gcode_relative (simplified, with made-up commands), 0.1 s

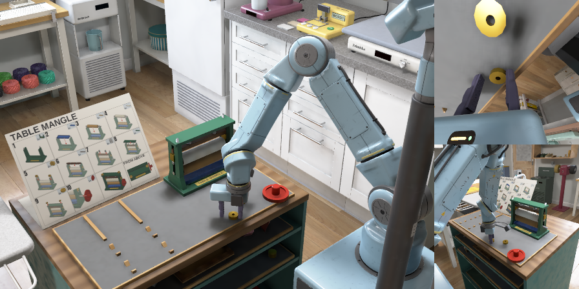R 445 174 29, 0 0 -100, -72 -69 0, 41. Base. Camera -486 949 1005, 68 -51 -52, -61 -79 -2

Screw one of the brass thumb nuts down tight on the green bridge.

G91 G1 X0.0 Y0.0 Z0.0 A0.0 B0.0 C0.0 S1.0
